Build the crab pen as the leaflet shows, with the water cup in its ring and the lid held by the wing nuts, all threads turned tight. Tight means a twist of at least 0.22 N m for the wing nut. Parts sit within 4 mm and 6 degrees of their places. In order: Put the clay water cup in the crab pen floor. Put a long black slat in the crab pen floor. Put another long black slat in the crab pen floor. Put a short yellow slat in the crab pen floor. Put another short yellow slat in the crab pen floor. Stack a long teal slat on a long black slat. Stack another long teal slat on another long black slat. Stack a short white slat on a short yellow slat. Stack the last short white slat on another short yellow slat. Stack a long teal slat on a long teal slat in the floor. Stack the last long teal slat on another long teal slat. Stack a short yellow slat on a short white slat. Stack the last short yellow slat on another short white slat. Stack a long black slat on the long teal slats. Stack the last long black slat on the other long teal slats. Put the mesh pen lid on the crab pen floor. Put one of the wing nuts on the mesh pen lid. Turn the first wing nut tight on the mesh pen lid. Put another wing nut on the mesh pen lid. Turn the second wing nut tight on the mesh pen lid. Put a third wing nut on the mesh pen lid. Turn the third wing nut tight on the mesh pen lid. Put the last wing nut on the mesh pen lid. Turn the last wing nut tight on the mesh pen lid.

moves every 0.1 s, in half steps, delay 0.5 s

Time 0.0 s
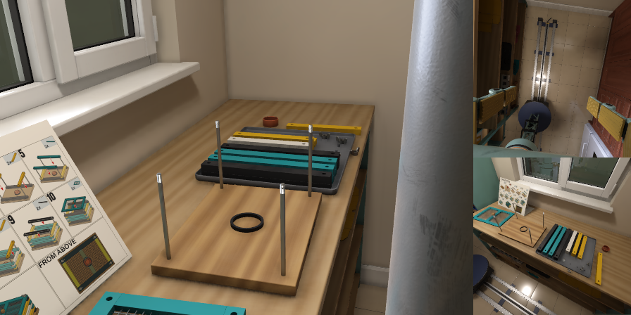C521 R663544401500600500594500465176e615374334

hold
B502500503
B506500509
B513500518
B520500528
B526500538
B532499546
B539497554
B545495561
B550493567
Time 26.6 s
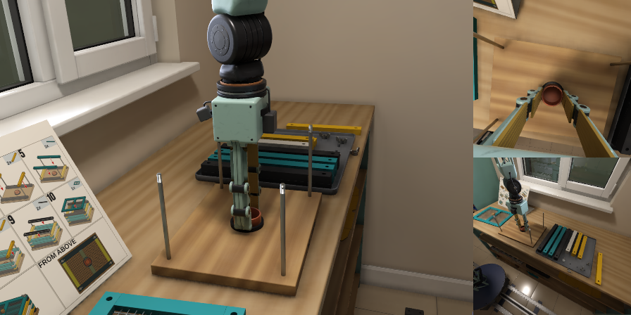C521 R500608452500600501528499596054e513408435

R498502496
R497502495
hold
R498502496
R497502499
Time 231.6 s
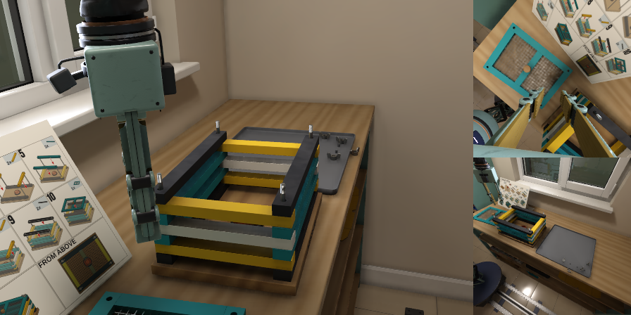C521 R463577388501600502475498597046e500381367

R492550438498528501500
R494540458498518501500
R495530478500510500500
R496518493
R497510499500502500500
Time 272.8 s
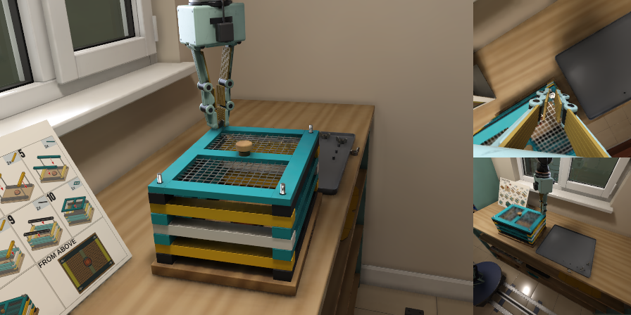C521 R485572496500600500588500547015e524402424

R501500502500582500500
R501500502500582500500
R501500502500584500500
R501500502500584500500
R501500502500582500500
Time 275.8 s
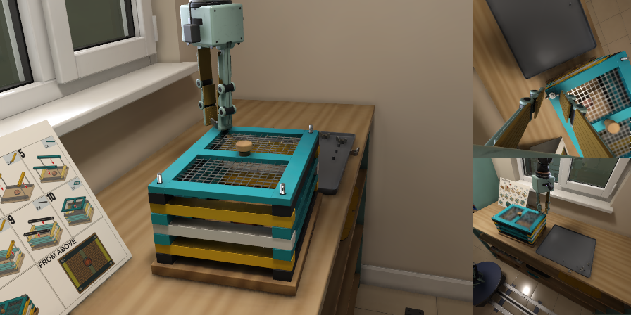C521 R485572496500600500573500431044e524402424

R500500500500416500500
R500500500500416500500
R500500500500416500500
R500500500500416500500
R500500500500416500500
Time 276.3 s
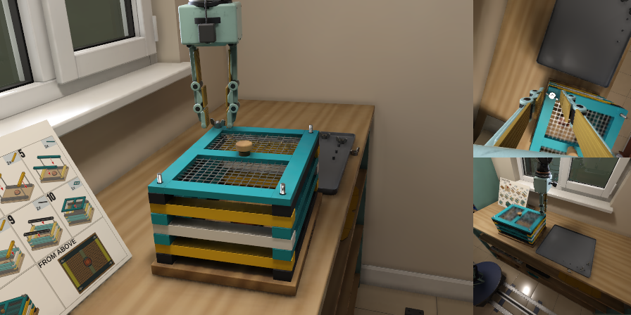C521 R485572496500600500600500494044e524402424

R500500500500416500500
R500500500500416500500
R500500500500418500500
R500498500500418500500
R500500500500416500500
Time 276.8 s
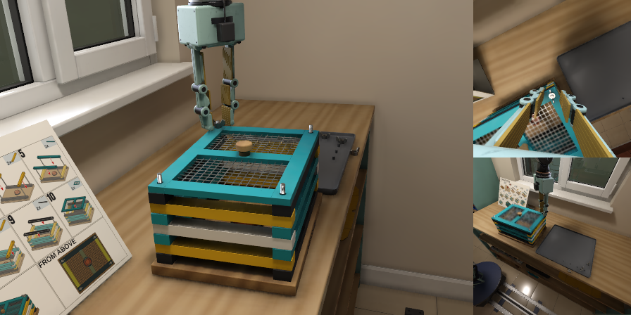C521 R485572496500600500570500572044e524402424

R500500500500416500500
R500500500500416500500
R500500500500416500500
R502500499500416500500
R500500500500416500500
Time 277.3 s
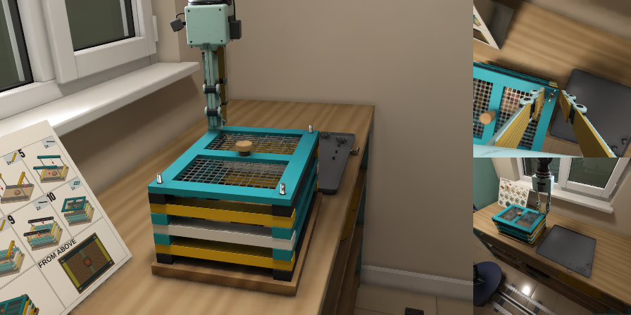C521 R485572496500600500508500600044e524402424

R500500500500416500500
R500500500500416500500
R500500500500416500500
R500500500500416500500
R500500500500418500500
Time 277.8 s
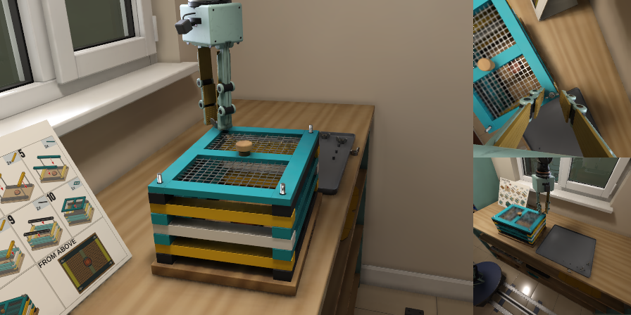C521 R485572496500600500429500571044e524402424

R500500500500428500460
R500500500500446500460
R500500500500468500460
R500500500500486500460
R500500500500498500469
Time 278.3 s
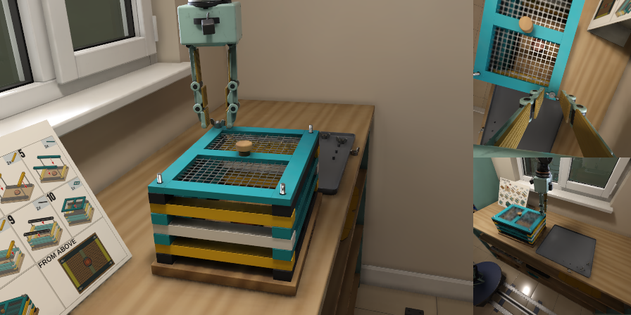C521 R485572496500600500400500509044e524402424

hold
hold
hold
hold
R500498500500534500500
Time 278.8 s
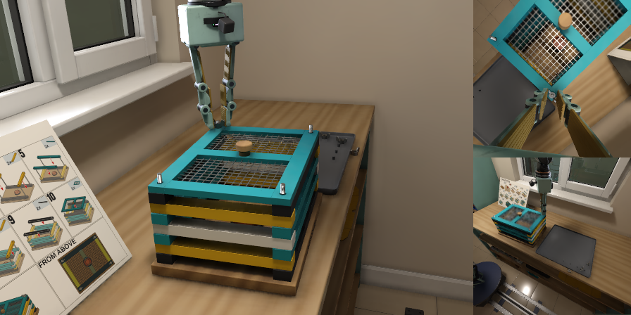C521 R485572496501600500406501466015e524402424

R500500500500568500500
R500500500500582500500
R500500500500582500500
R500500500500582500500
R500500500501582502500
R500500500500582500500
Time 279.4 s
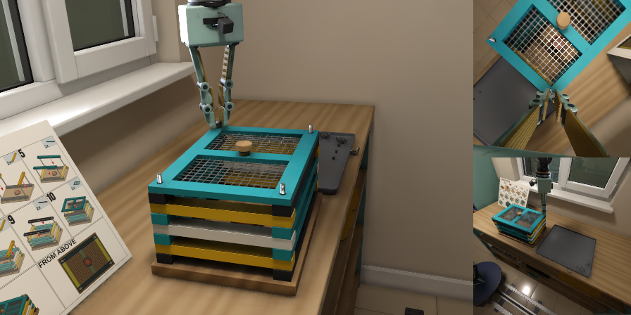C521 R485572496500600500403500475015e524402424

R500498500500584500500
R500498500500584500500
R500500500500582500500
R500500500500582500500
R498500501500582500500
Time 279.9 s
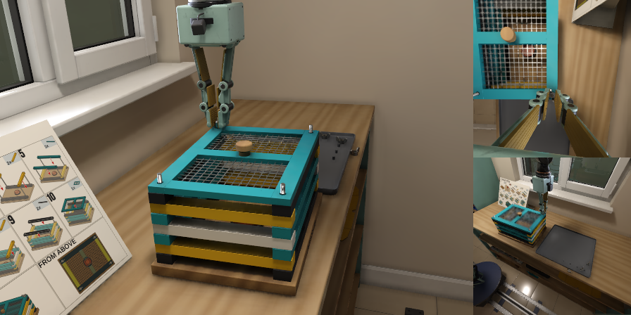C521 R485572496500600500417500555015e524402424

R498500501500582500500
R498500501500582500500
R498500501500584500500
R498500501500584500500
R498500501500582500500
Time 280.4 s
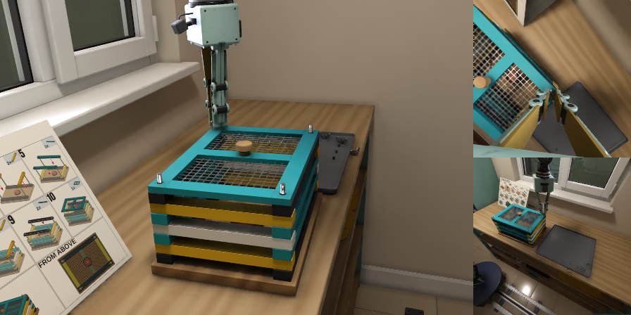C521 R485572496500600500478500598015e524402424

R498500501500582500500
R499500503500582500500
R499500503500582500500
R499498503500582500500
R499498503500584500500
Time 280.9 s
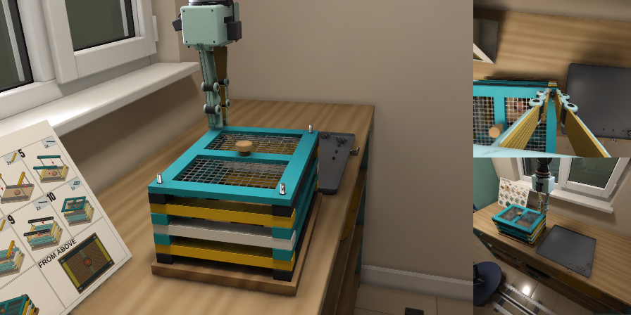C521 R485572496500600500546500589015e524402424

R499500503500584500500
R499500503500582500500
R499500503500582500500
R499500503500582500500
R501500502500582500500
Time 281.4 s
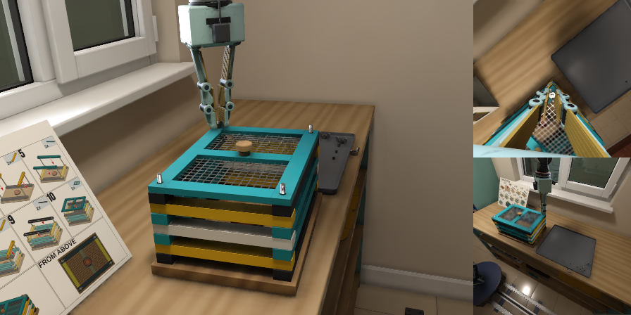C521 R485572496500600500594500533015e524402424

R501500502500582500500
R501500502500584500500
R501500502500584500500
R501500502500582500500
R501500502500582500500
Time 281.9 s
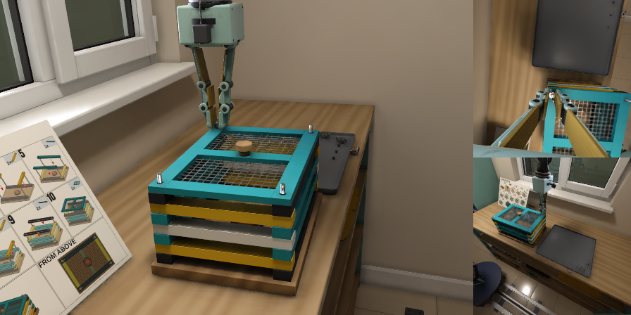C521 R485572496500600500591500458015e524402424

R501500502500582500500
R501498502500582500500
R501500502500584500500
R501500502500584500500
R501500502500582500500
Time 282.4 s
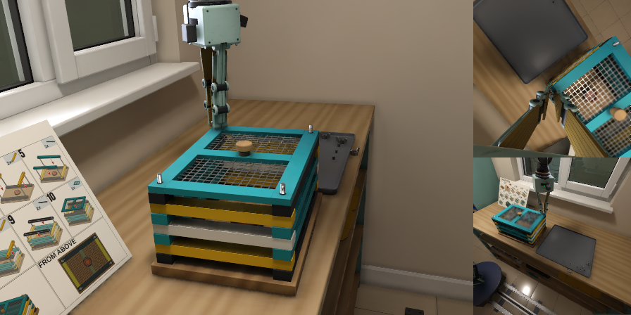C521 R485572496500600500537500407015e524402424

R501500502500582500500
R500500500500572500529
R500498500500514500500
R500498500500452500500
R502500499500422500500
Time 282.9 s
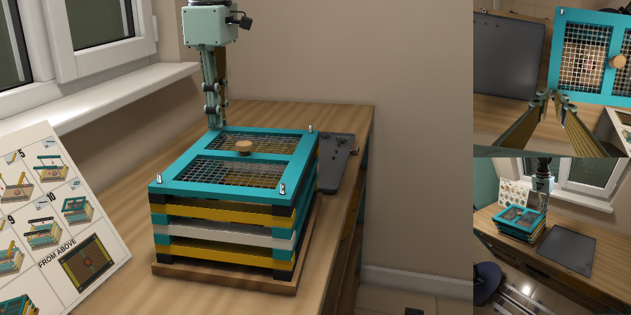C521 R485572496500600500455500411015e524402424

R500500500500416500500
R500500500500416500500
R500500500500418500500
R500500500500418500500
R500500500500416500500
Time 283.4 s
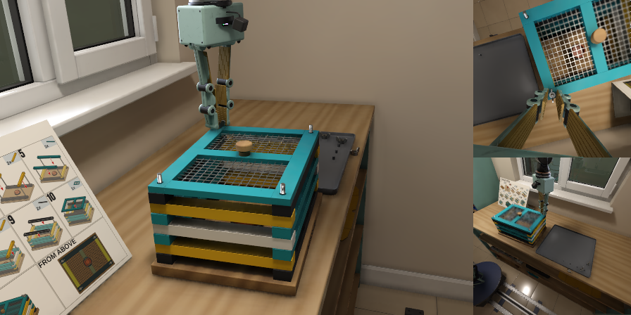C521 R485572496500600500437500422029e524402424

R500500500500418500500
R500500500500418500500
R500500500500418500500
R500500500500418500500
R500500500500418500500
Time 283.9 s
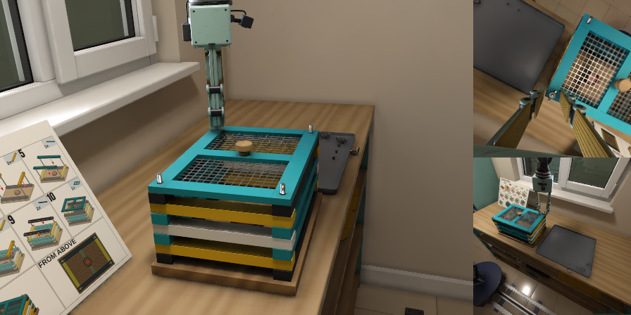C521 R485572496500600500517500401044e524402424

R500500500500418500500
R500500500500418500500
R500500500500416500500
R500500500500418500500
R500500500500418500500
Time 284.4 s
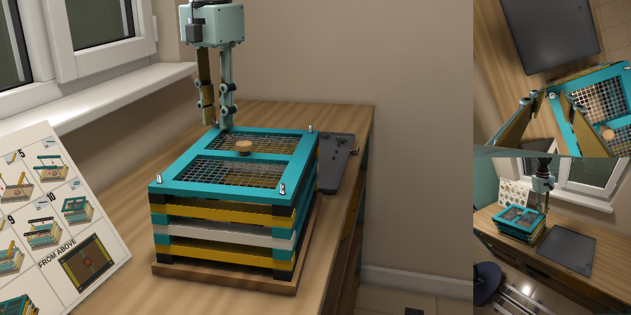C521 R485572496500600500576500435044e524402424

R500500500500418500460
R500500500500434500460
R500500500500454500460
R500500500500474500500
hold
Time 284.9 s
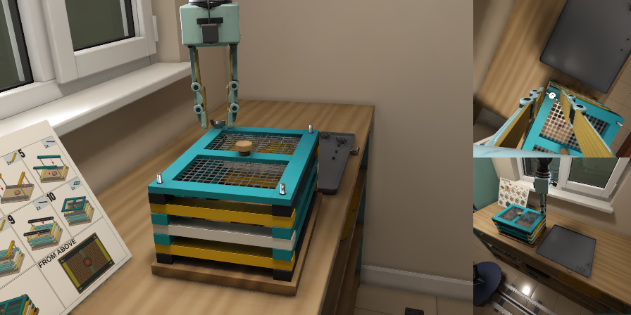C521 R485572496500600500600500505044e524402424

hold
R500500500500500500468
hold
hold
R500500500500534500500
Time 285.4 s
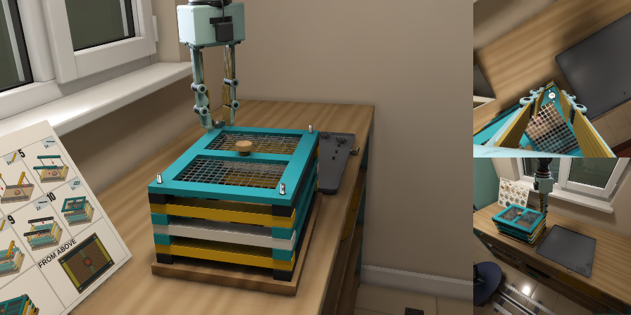C521 R485572496500600500584500555043e524402424

R500500500500568500500
R500500500500584500500
R500500500500584500500
R500500500500582500500
R500500500500582500500
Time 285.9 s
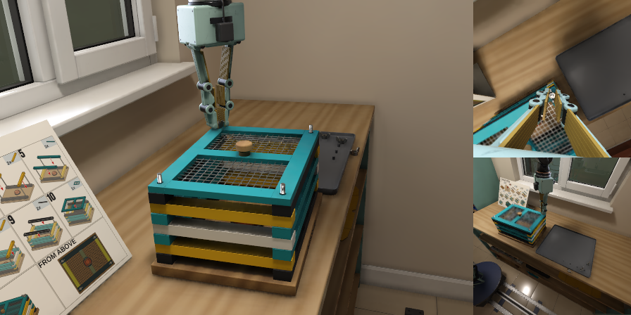C521 R485572496500600500583500556015e524402424

R500500500500584500500
R500500500500584500500
R500500500500584500500
R500500500500584500500
R500500500500582500500
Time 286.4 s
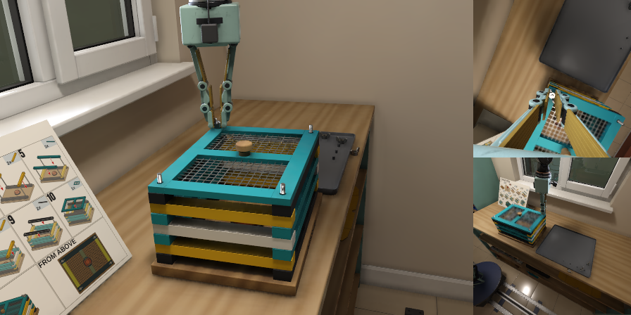C521 R485572496500600500598500481015e524402424

R500500500500582500500
R498500501500584500500
R498500501500586500500
R498500501500582500500
R500500500500500500500
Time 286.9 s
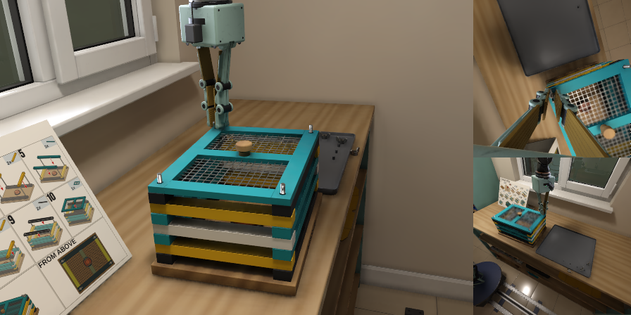C521 R485572496500600500557500418015e524402424

hold
hold
hold
hold
R500500500500498500511
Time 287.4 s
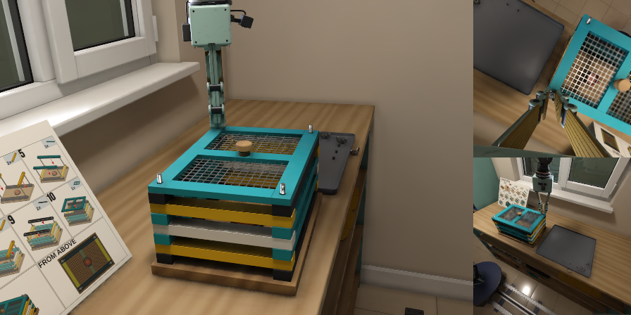C521 R485572496500600499495499400015e524402424

hold
hold
hold
hold
hold
R500486500
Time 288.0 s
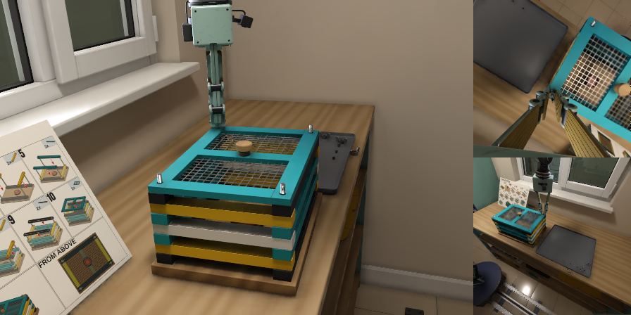C521 R485572496500600500508500400022e524402424

R500470500
R503456501500494500500
R505456504500488500500
R509470509500486500500
R514486513500486500500
R518496517500486500500
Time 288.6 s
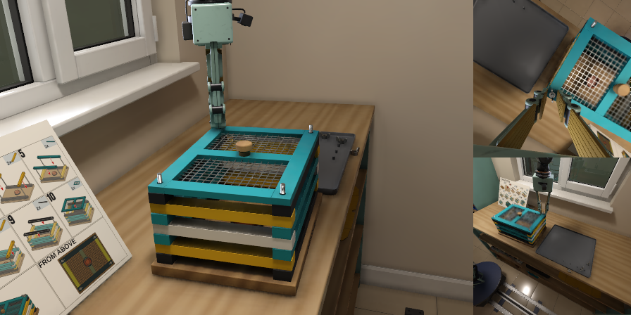C521 R485570496500600500509500400026e525402424

R519498519500486500500
R522498520500486500500
R522500520500486500500
R521498518500484500500
R521500518499484498500
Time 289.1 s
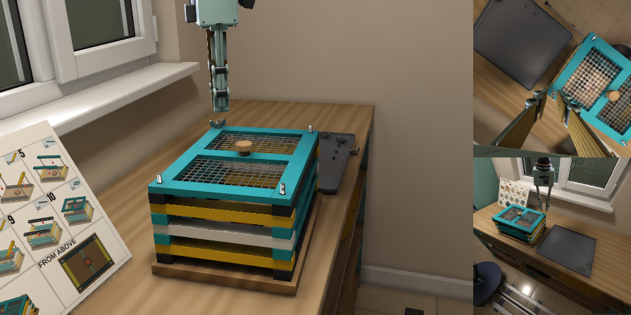C521 R488562498500600500521500402026e528398421

R522500520501486497500
R522500520502486499500
R519498519500486500500
R523500522500484500500
R528504528502480499500
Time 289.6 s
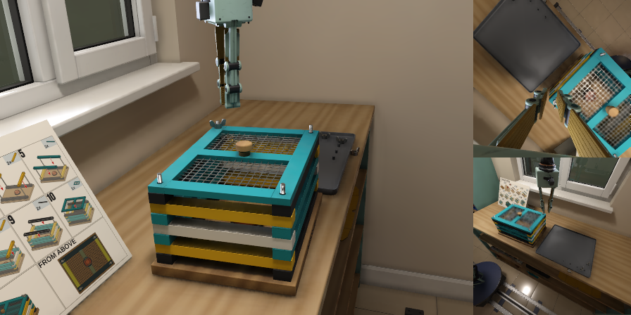C521 R494562503500600499534500406026e532399424

R538502534502474499500
R546506544500468500500
R553512549500464500500
R556516550500462500500
R554518551502462499500
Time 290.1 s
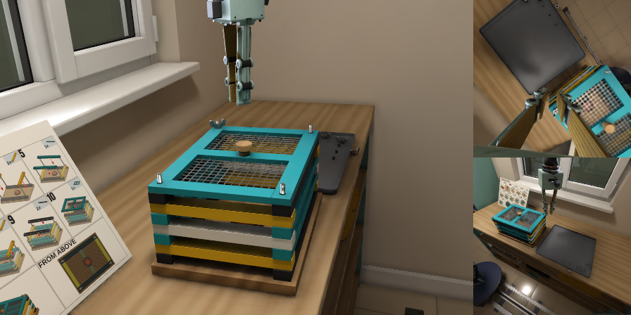C521 R499562509500600499546499411026e534400427

R553522549502462499500
R555524548502462499500
R553526549503462501500
R553528549503462501500
R552532547504462498500
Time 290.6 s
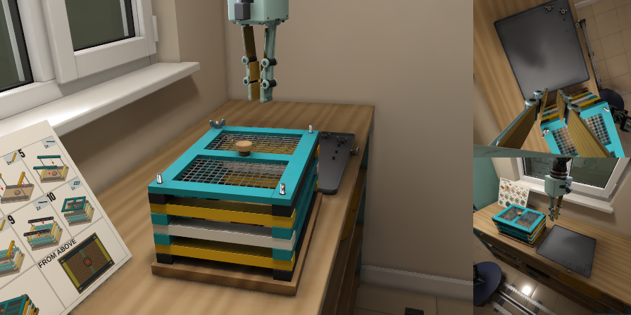C521 R513565522500600499574499433026e542406436

R552532547504462498500
R550534548502460499500
R553534549502462499500
R550536548503462501500
R552534547504462500500
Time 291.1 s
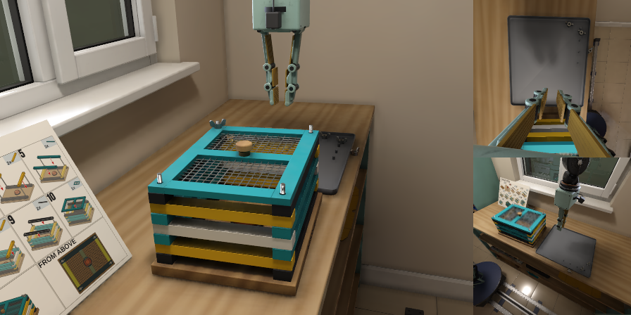C521 R526571534499600499591500459026e549413444

R552534547504462498500
R550534548504462498500
R552534547502462499500
R552536547503462501500
R552536547503462501500
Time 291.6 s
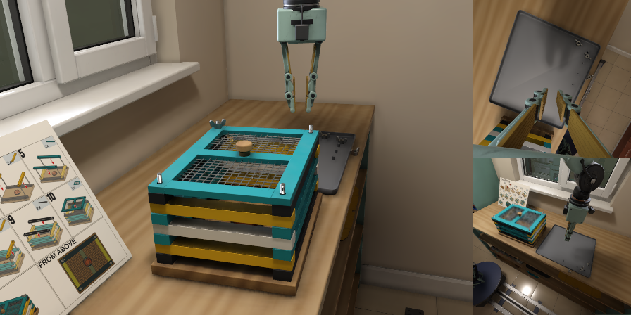C521 R541581547499600499600501498026e558426455

R551534545504460500500
R550534548504462498500
R550536548504462498500
R550536548502462499500
R551534545504462500500
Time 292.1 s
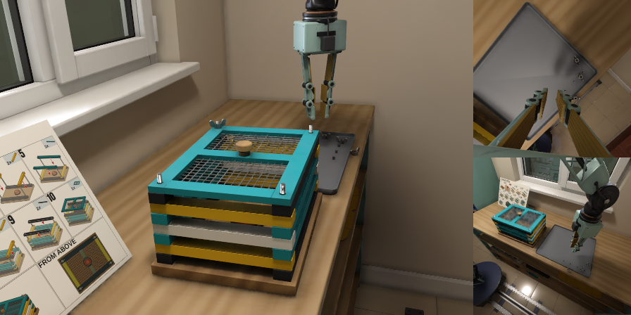C521 R554589559499600498595501530026e564436462

R544530540504468500500
R536526533504474500500
R524524524504482498500
R515524512502490499500
R504516507502496499500
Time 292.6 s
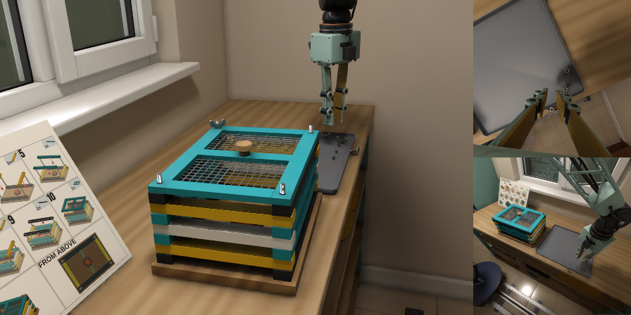C521 R568599572500600499576501565026e573454472

R502510504
R498506501
R499504498502500499500
hold
hold
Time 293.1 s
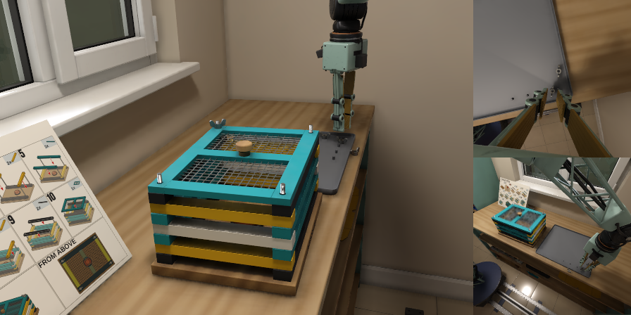C521 R574605578500600499566501575026e577463475

hold
hold
hold
hold
hold
